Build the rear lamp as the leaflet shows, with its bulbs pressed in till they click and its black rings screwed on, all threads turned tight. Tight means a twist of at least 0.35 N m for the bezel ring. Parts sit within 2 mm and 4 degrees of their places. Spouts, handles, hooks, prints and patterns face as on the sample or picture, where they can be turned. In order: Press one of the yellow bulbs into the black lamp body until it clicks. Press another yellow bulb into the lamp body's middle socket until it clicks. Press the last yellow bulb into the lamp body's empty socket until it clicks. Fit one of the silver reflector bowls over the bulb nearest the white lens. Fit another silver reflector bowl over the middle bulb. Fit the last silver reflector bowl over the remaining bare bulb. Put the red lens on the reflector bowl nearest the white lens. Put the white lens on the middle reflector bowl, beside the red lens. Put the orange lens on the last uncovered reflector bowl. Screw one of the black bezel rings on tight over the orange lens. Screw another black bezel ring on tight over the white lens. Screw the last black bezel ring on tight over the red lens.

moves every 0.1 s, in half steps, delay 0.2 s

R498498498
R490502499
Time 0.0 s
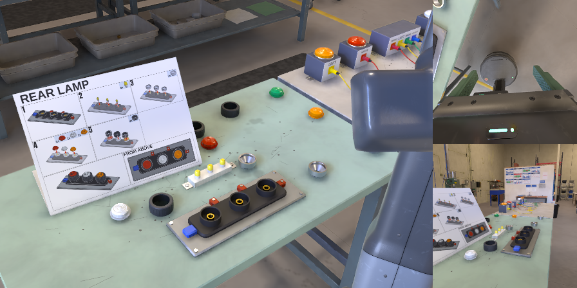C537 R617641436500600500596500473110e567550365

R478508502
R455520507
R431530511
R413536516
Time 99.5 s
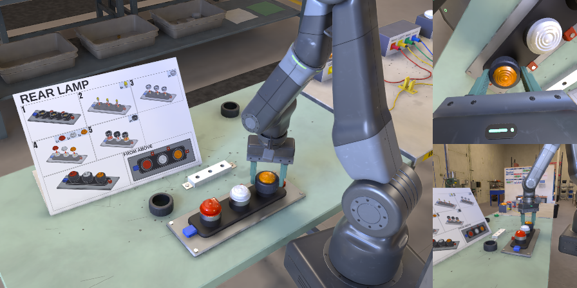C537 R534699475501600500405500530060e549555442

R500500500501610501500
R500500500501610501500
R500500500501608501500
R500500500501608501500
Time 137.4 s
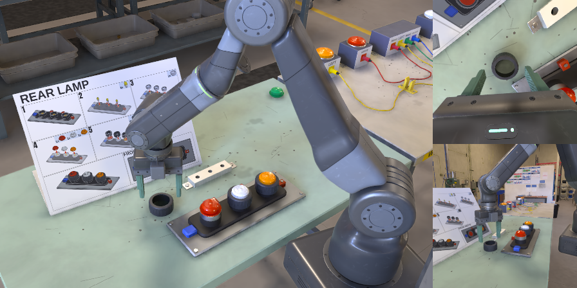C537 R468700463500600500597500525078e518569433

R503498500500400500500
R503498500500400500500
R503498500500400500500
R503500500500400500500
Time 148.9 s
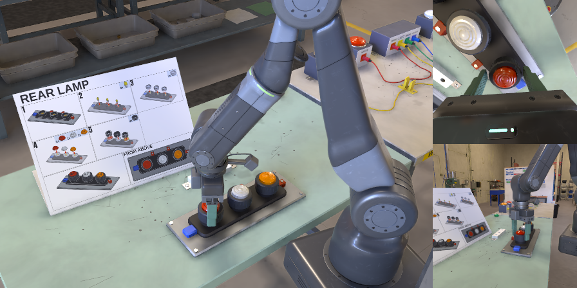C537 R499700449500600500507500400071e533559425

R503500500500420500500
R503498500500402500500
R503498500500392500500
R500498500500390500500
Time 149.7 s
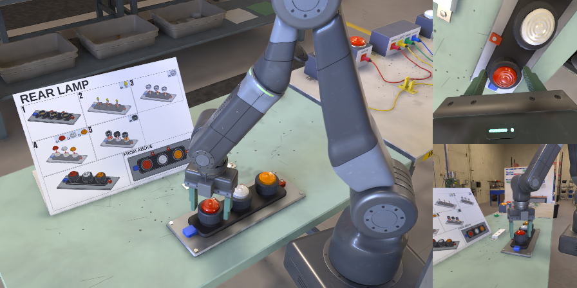C537 R499700448500600500599500486071e533559425

R501500501500390500500
R503500500501390499500
R503498500501390499500
R503498500500390500500
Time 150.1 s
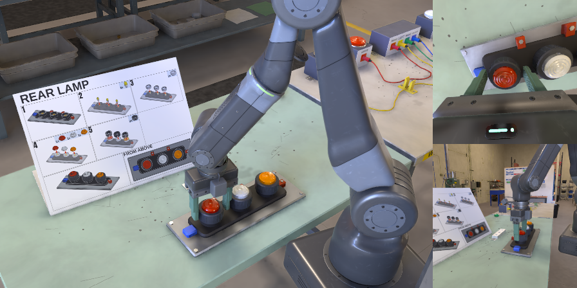C537 R499700448500600500578500563071e533559425

R501498501500390500500
R501500501500390500500
R501500499500390500500
R503498500500390500500
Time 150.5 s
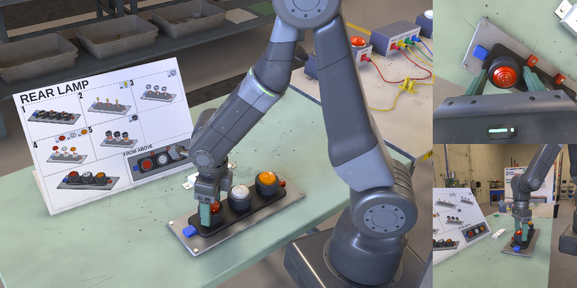C537 R499700449500600500508500600071e533559425

R503498500500390500500
R501498501500390500500
R501500501500390500500
R501500501500390500500
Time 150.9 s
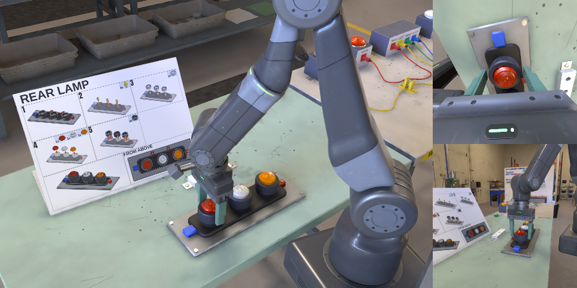C537 R499700448500600500433500574071e534559425

R503500500500390500500
R501498499500390500500
R501498499500390500500
R501498501500392500500
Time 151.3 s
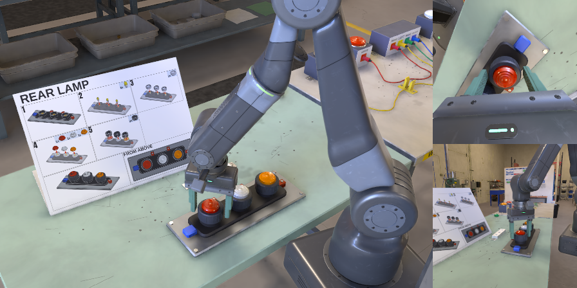C537 R499700448500600500400500502071e533559425

R501498501500392500500
R503500500500394500500
R503500500500410500500
R503500500500432500500
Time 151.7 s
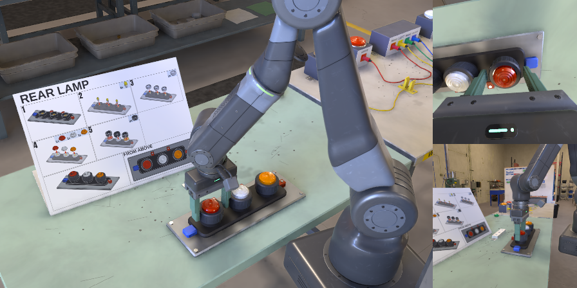C537 R499700448500600500429500429071e533559425

R501498501499462501500
R501498501499486501500
hold
hold
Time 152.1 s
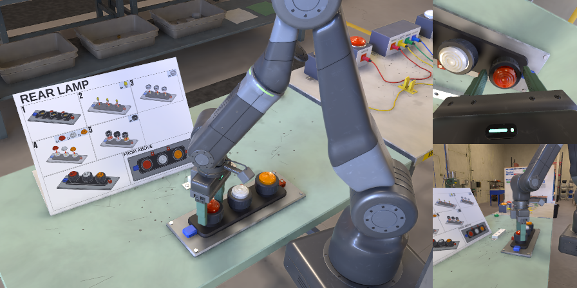C537 R499700449500600500456500410071e534559425

R503500500500502500486
hold
hold
hold
hold
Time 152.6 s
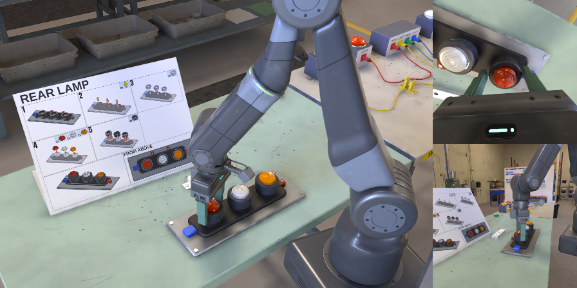C537 R499700449500600500455500411071e534559425

hold
R501498501501500501495
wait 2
R501498501500524500500
R503498500500552500500
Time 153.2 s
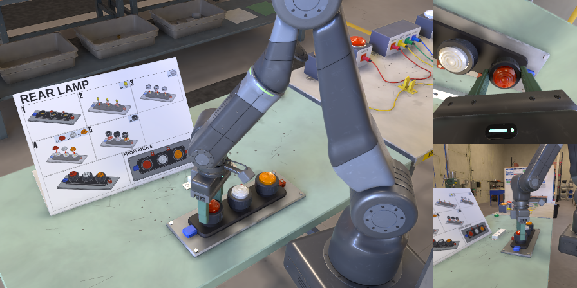C537 R499700448500600500455500411059e534559425

R503500500500578500500
R503500500500596500500
R503500500500604500500
R503500500500604500500
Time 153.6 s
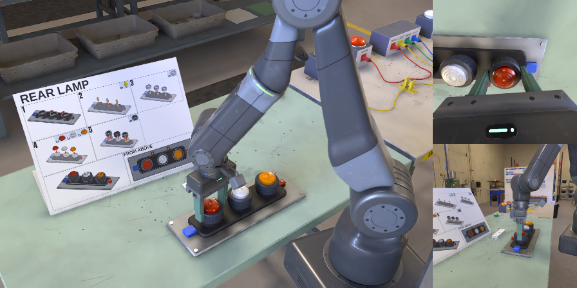C537 R499700448500600500416500446059e534559425

R503500500500604500500
R503500500500604500500
R503500500500604500500
R503500500500604500500
